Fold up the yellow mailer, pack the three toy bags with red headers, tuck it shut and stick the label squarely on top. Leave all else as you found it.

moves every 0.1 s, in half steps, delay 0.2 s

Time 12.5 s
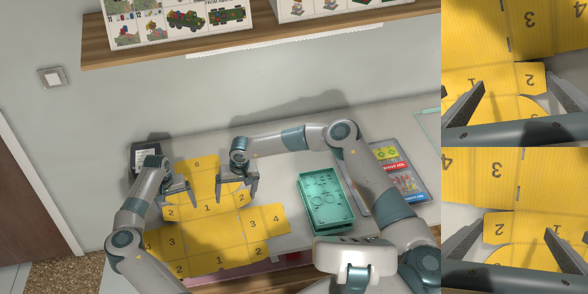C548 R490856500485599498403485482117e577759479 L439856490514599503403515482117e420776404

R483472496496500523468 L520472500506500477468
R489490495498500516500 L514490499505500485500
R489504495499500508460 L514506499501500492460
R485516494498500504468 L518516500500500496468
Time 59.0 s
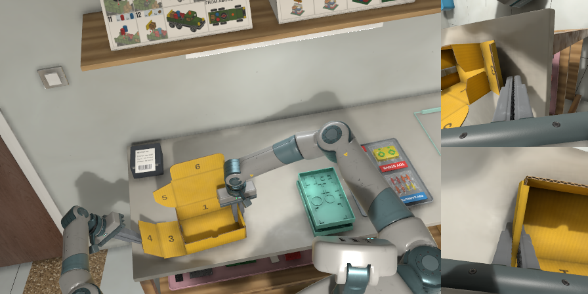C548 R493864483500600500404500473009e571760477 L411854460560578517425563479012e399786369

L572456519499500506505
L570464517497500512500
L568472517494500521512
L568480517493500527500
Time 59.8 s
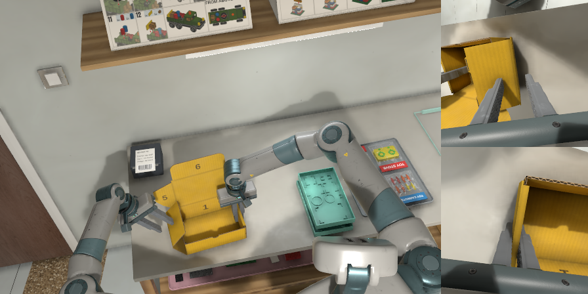C548 R493864483500600500404500473009e571760477 L433844466546588513416548476042e398777371

L560520514494500521500
L547530511494500523500
L531542507491500529500
L518554502490500537500
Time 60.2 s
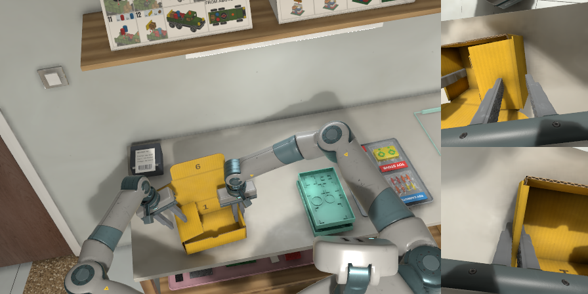C548 R493864483500600500404500473009e570759477 L443845469534594510410535474042e401773378

L510560501488500541500e543494566
L504566500488500539500e542500560
L500564498491500533497e540504556
L498558498493500525500
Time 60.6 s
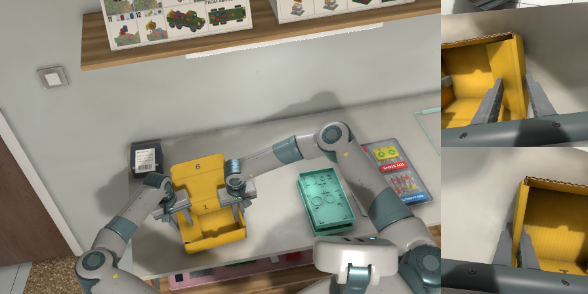C548 R493864483500600500404500473009e570759477 L447854470515599504405516473042e406772387

L496548496496500519500
L492532497
L489518495499500506481
L485506495
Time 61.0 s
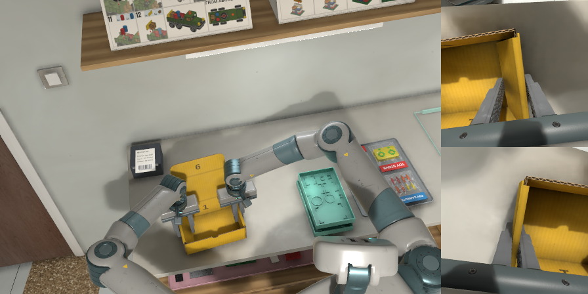C548 R493864483500600500404500473009e570760477 L446863469501600501404502473040e411773394

L487504495498500502490
L487504495498500502490
L489504495498500502490
L493504495500500500492
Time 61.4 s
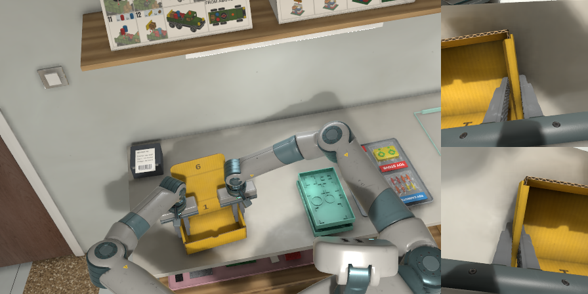C548 R493864483500600500404500473009e570760477 L444864469500600500404501473020e411773394

L498504496500500500494
L500502498500500500495
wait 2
R505502491500508500500 L499502506500508500500
R506502483500516500500 L497504512500516500500
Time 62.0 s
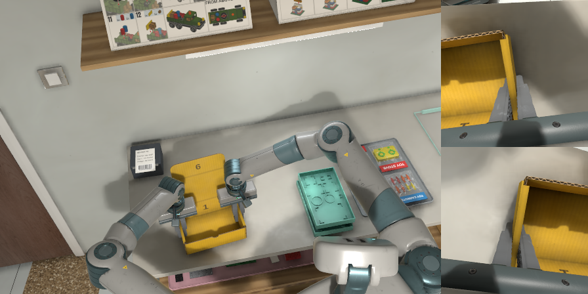C548 R493864483500600500404500473009e570760477 L443864469500600500404500473009e411773393

R508502479500522500500 L498502516500520500500
R508502481500520500511 L500502516500520500500
L501502512
hold
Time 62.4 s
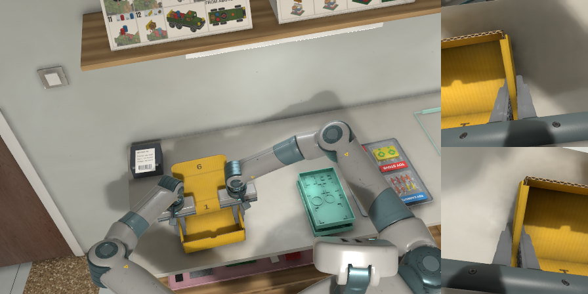C548 R494864481500600500402500479009e571759477 L442864470500600500402500479009e411774394

hold
R502490500
R502454500
R502410498
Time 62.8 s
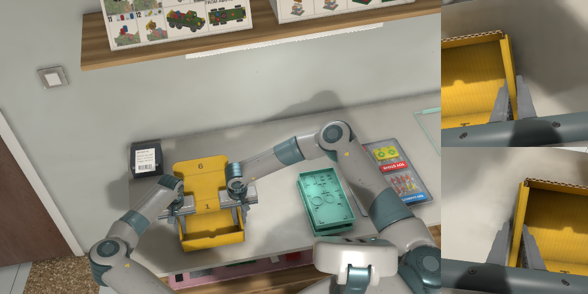C548 R494864480500600500401500485020e571759477 L442864472500600500401500485009e412774395

R501376488
R496364476498500502500e517418494
R466382459497500514500e515436494
R430406445495500531540e512460497
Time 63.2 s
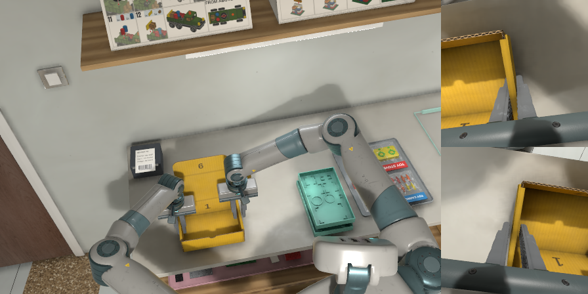C548 R494854479500600500401500485020e573752477 L442864472500600500401500485009e412774395

R394438433492500543540e504494500
R376460429491498549540e488514499
R368484429493498545540
R372510433494498537540
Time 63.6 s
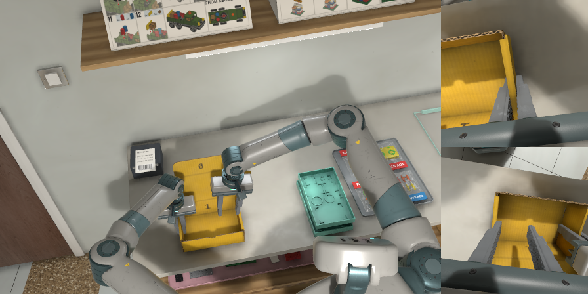C548 R483836471484599498402484485060e575743477 L442864472500600500401500485009e412774395

R394552449496500523523
R420586466
R454590485
R479576494
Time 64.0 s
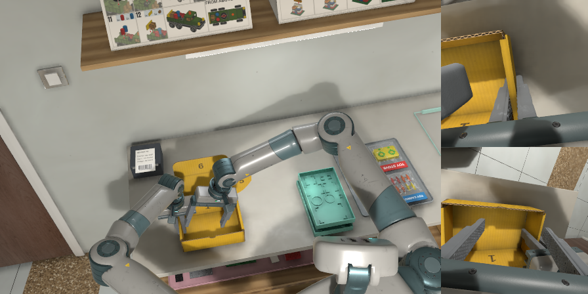C548 R463839461466594494407466485112e568748475 L442864472500600500401500485009e412774395

R498560498
R506554499
R510556499
R512568499 L502502500500500500510
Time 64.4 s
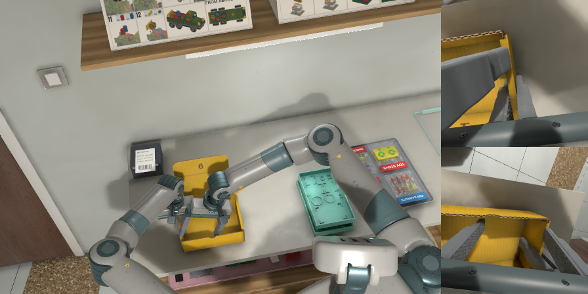C548 R459850460464593494408464485112e562758474 L442864472500600500401500485009e412774395

R512568499 L502502500500500500504
R514562501
hold
hold
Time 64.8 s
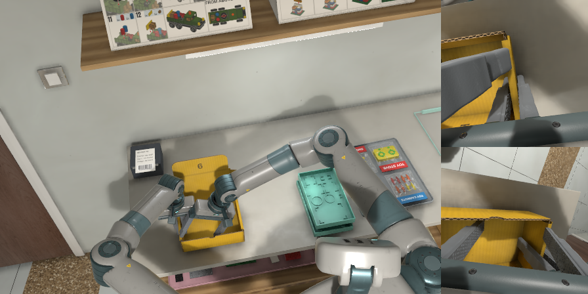C548 R458852460457590494411457486114e566762475 L442864471500600500401500485013e412774395

R514558499
hold
hold
R512532497e450492481 L500500500500500500511e502500504
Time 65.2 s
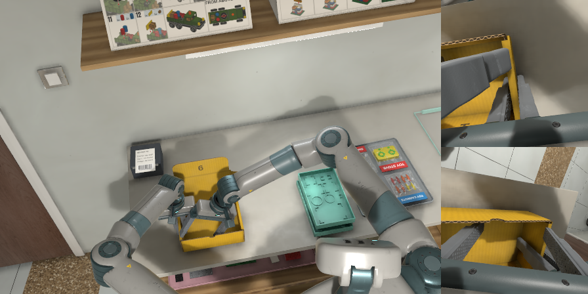C548 R458853460454588493413453485114e568763476 L443864472500600500401500485013e413774395

R506502495503500474500e450476479 Le502498502
R501474494
R502438496 L500494498
R520388500 L502470496
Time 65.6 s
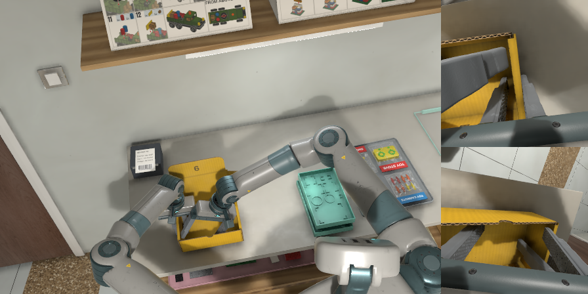C548 R459855460459591494410458486112e567762476 L443865472500600500401500485024e412774395

R551370505 L504446496
R591390521e587428521 L504426498
R626428535e618448528 L502420500
R649474545e642476531 L502420500500508502500
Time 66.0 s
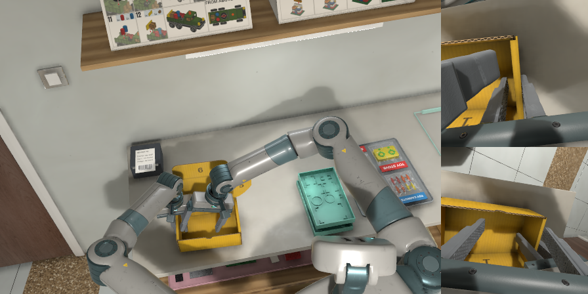C548 R462839460464593495408464485112e566752475 L442860472500600500401500485024e412772395

R660502550498498498495e650496529 L500420500500520504500
R666514551500498496500 L495422494503542506500
R670516549501498492500 L489424489505564508520
R672512546501498488500 L476432478507578509500e479460470
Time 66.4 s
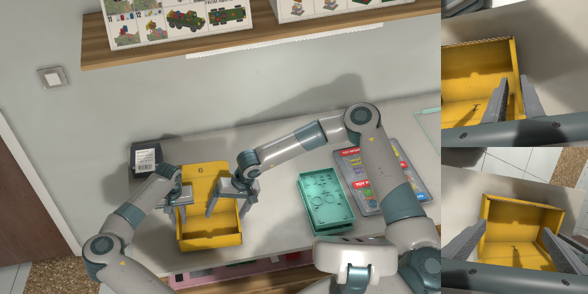C548 R485834467464593495408464485107e587745479 L442847472499600501400499491024e411766394

R672506544501498486500e632494494 L463442470507586509500
R673504542502498484500 L452460461507586511500
R673502542502498484500 L445472455507588511500
R673504540502498484500 L443484452507588511500
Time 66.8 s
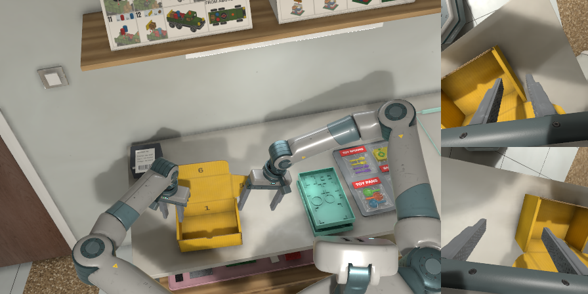C548 R512836476470595495406469483107e611745481 L438837469495600506406494532044e407759389

R673506540502498484500e625502469 L440488450507588511500
R673506540502498484500e621502463 L440488450507588511500
R675508538502498482500e618502457 L442488450507588511500
R675508538502498482500e614510454 L442488450507588511500
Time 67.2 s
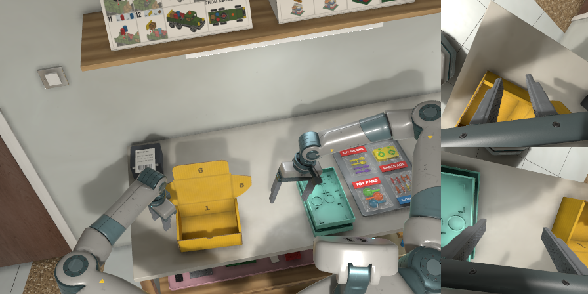C548 R540836483478597496404477482107e633744477 L429834461494599513432486572044e400757377

R675510538502498482500e607514451 L447490453507584509500
R673510538504498483500e607516445 L460492466505562508500
R673510540504498483500e597514444
R673508540504498483500
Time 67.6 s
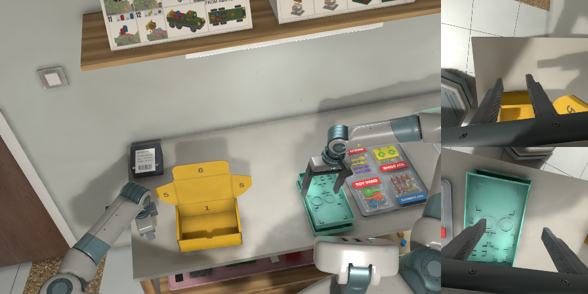C548 R568838489486599497403486480107e653745469 L420832454496598519474480595044e394757362

R675510540502500484500 L500498496
R673514540502500484500e588544436
R665524535503500486500e574548442
R630562529e550550461
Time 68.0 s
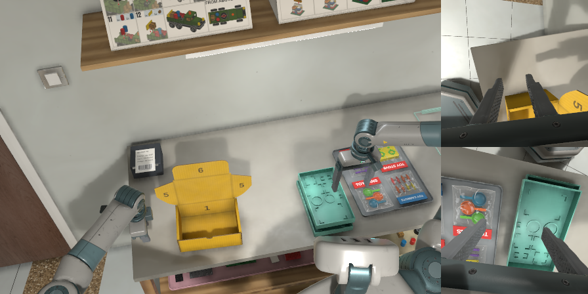C548 R595839496495600499402494479107e670748459 L418832452496598521484479597044e392758358

R588596519e522540484
R547588509
R521554504
hold
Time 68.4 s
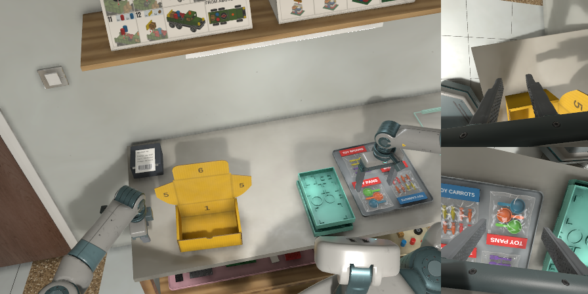C548 R615850501499600500402499479107e680756451 L418832452496598521484479596044e392758358

hold
R500498498
hold
hold
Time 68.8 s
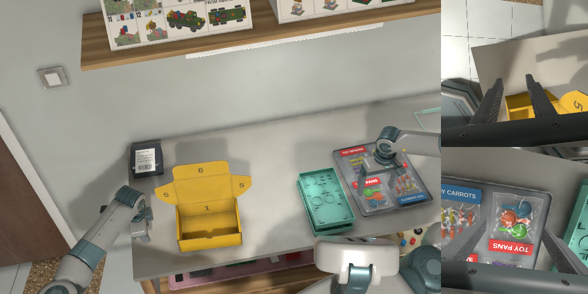C548 R617854501500600500402500479107e681758451 L418832452496598520484479597044e392758358

hold
R498496496 L500496498
R497496494
hold
hold
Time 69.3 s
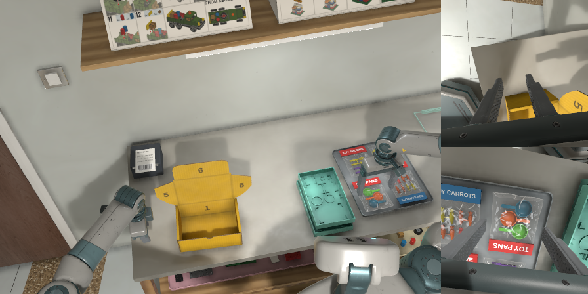C548 R617854501500600500402500479107e681758451 L418832452496598520484479597044e392758358

hold
R502522496
R503544494
R505558493e491532511
R504550496
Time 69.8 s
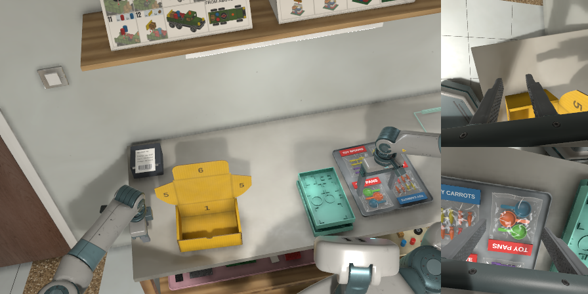C548 R617855501500600500402500479107e681758451 L418832452496598520484479597044e392757358

R502532496
hold
hold
hold
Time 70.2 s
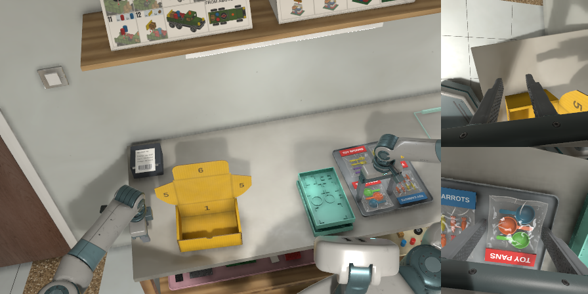C548 R617863500500600500402500479107e680762452 L418832452496598520484479597044e392757358

hold
R500498500500500500487
hold
hold
R500498498
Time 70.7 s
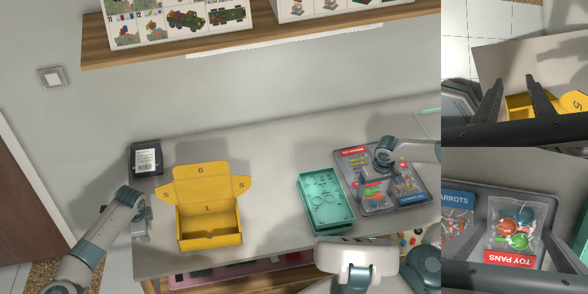C548 R617864500500600500402500479107e680762452 L418832452496598520484479596044e392757358

hold
hold
hold
hold
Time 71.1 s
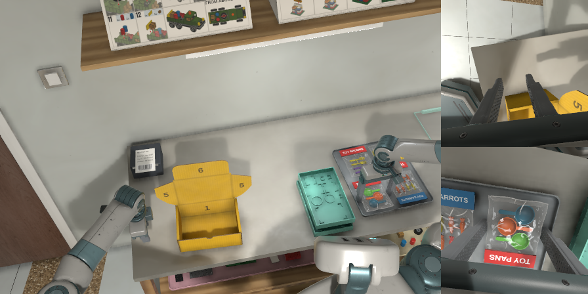C548 R617864500500600500402500479101e680762452 L418832452496598520484479597044e392757358

hold
hold
hold
hold
R502498496
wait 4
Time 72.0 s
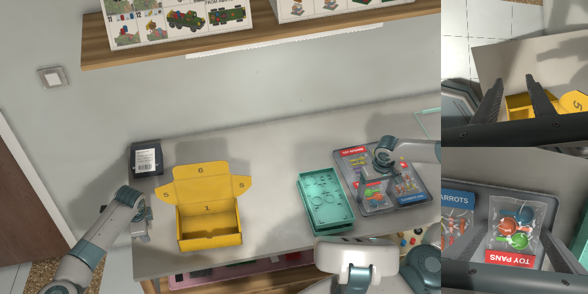C548 R617864500500600500402500479099e680763452 L418832452496598520484479597044e392757358

R498442498
R492388497
R463356492500504500500
R427364479500512500500e474452521
R384406470500530498500
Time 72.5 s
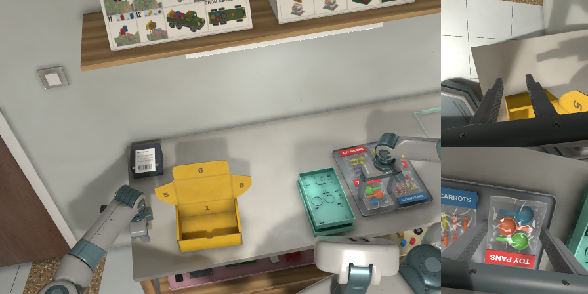C548 R617858500500600500402500479099e681761451 L418832452496598520484479597044e392757358

R354444465498550498500
R333474459498564500500
R327484458498572500500 L500498498
R324488456500574502500e362472585
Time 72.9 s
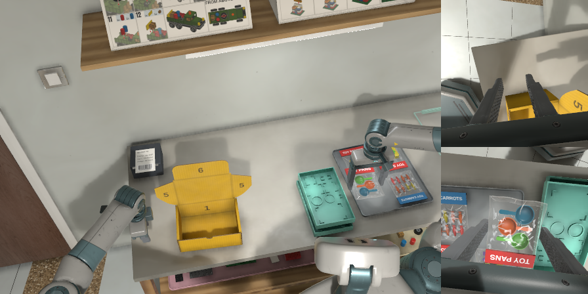C548 R602840496500600501400500493099e675754456 L418832452496598520484479596044e392758358

R324488456500574502500e350474580
R322488456500574502500e347470570
R322488456500574502500
R324490456500574502500
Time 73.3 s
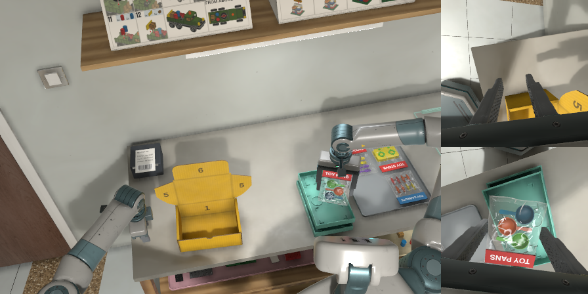C548 R574838490501600500405501532099e654749470 L418832452496598520484479597044e392757358

R324490456500574502500
R324492454500574502500e326488530
R326494454500576502500e323488519
R326494454502576502500
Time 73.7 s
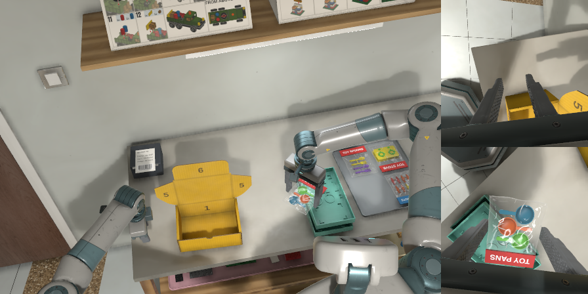C548 R549837484501600500423501563099e627746479 L418832452496598520484479597044e392758358

R326496452502574502500
R326500456502564502500
R325504462500554502500
R325512476500534502500e325524464
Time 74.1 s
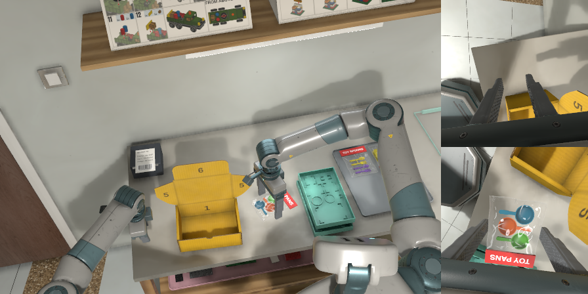C548 R517836476501600500460500592099e599744481 L418832452496598520484479596044e392757358

R324516488
R325520496
R333522501
R380514503
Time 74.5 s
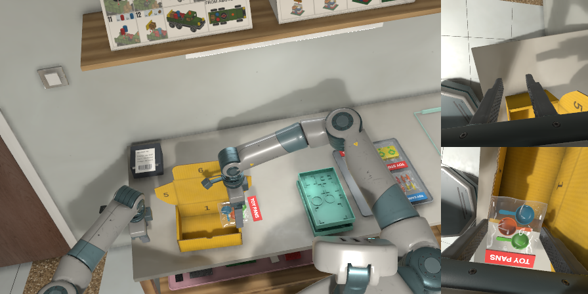C548 R489837471501600499483501598099e570747476 L418832452496598520484479596044e392757358

R436508503
hold
hold
R504498502
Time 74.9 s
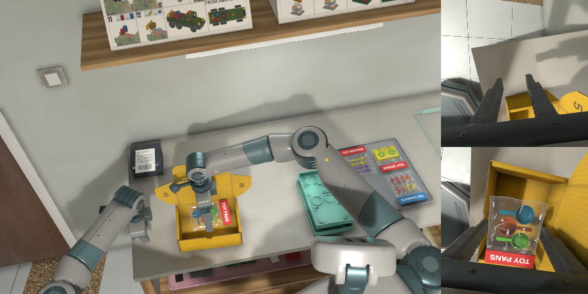C548 R466840471501600499483501599099e550753467 L417832452496598520484479596044e392757358

hold
R498514502500502500500
R493538507500504500500
R491564509500506500500
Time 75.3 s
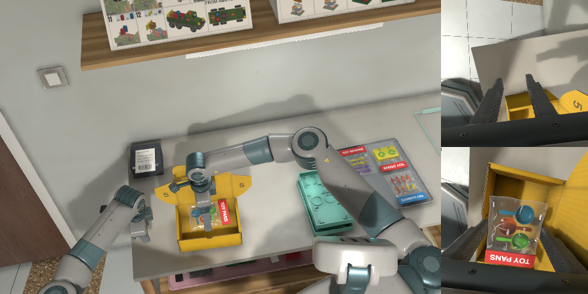C548 R466840471500600500483500599099e550753467 L418832452496598520484479597044e392757358

R493580507500508500500
R498590502502508500500
R502592500502508502500
R502580500502506502500
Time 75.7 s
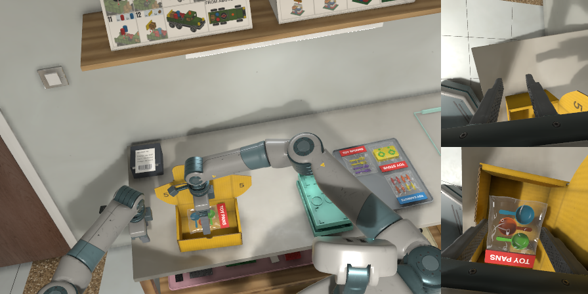C548 R464849472500600499486501599099e547759466 L418832452496598520484479596044e392757358

R504558500
R502532500
hold
R502502498500500500510
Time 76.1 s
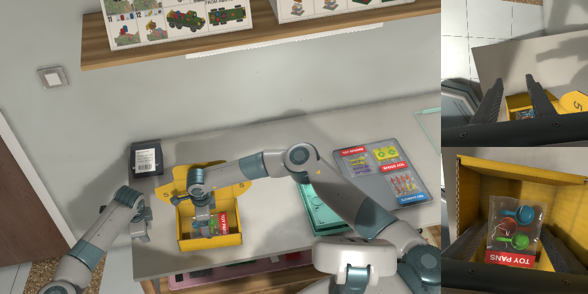C548 R464862473500600500490500599099e545768465 L418832452496598520484479596044e392757358

R504498498500500500507
hold
hold
R502498500
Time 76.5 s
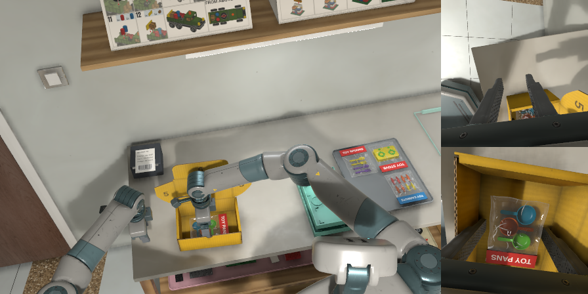C548 R464864473500600500490500599106e545769465 L418832452496598520484479596044e392757358

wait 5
R506498499
hold
hold
hold
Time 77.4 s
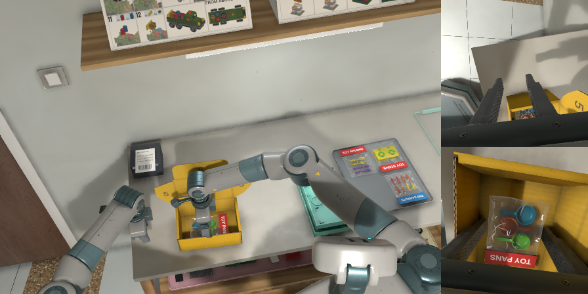C548 R464864473500600500490500599106e545769465 L418832452496598520484479596044e392757358

hold
R502440498
R506386497
R526344495
R557348490
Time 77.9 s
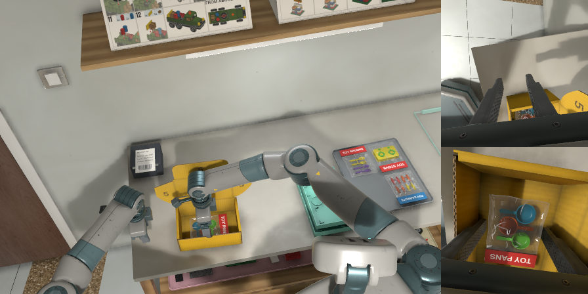C548 R465863473500600500490500599106e546769465 L418832452496598520484479596044e392757358

R603386485e595406542
R641432483498502500500
R669468482498510498500
R682486487498520498500
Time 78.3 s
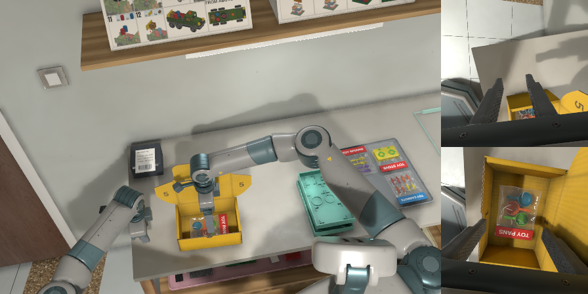C548 R471840472500600501490499599106e555752470 L418832452496598521484479596044e392757358

R685492499498534498500
R686496511498544498500
R685500523498552498500e669482518
R684502533498556498500e670486508
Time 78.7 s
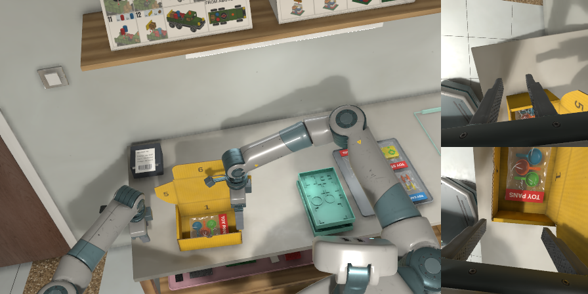C548 R498836470499600501498499600106e580743478 L418832452496598520484479596044e392757358

R676502550498558498500e667494499
R670504567498560498500e662504491
R660506588500558498500e649512484
R651508601500558498500e633518480
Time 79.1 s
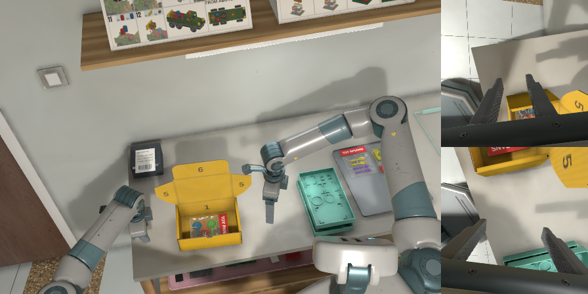C548 R527836475499600500528500596106e608740480 L418832452496598520484479596044e392757358

R646508609500558498500e620518475
R644506612500558500500e608518473
R645506614500558500500e596518472
R643506614502558500500
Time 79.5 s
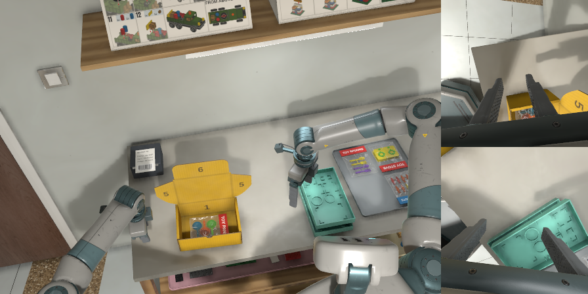C548 R551837491500600500557500582106e631742477 L418832452496598520484479596044e392757358

R642508612502558498500
R642508612502556498500
R642506612500556498500
R642506612502556500500e533522488
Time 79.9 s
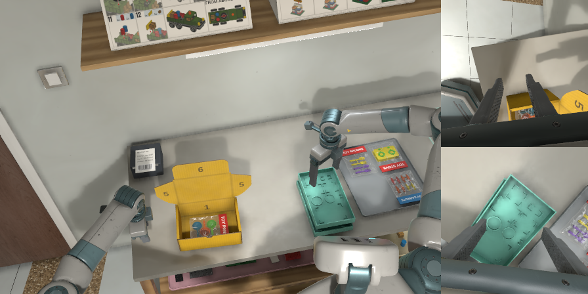C548 R571838507499600500578501563106e647745472 L418832452496598520484479596044e392757358

R640510612502550500500e519520494
R636520606502542498500
R609560585502526498500
R577596560
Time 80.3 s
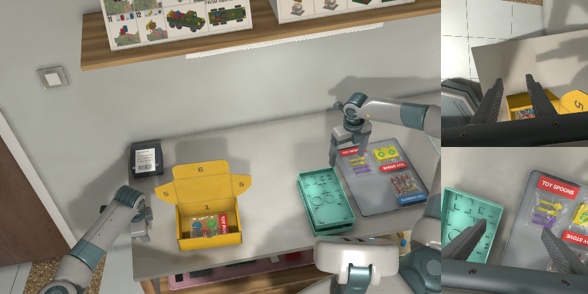C548 R596840528499600499595501532106e655749469 L418832452496598520484479596044e392757358

R542590532
R518556514
R502520504
R498504496502500500500
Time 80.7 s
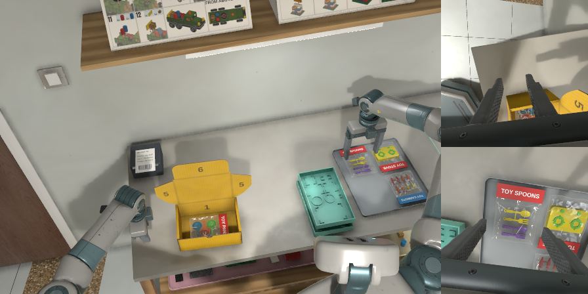C548 R612851540500600499598500521106e654757471 L418832452496598520484479596044e392757358

hold
hold
R497522494
R497546490
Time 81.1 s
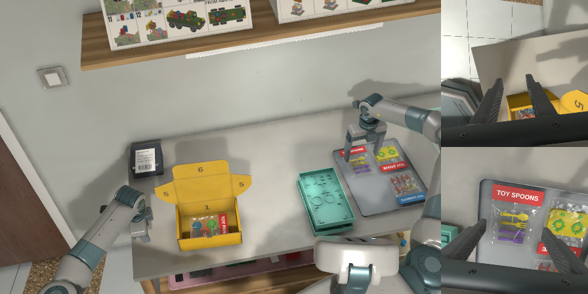C548 R612854540500600500598500521106e653758471 L418832452496598520484479596044e392757358

R497556488
R499550492
R500530496
hold
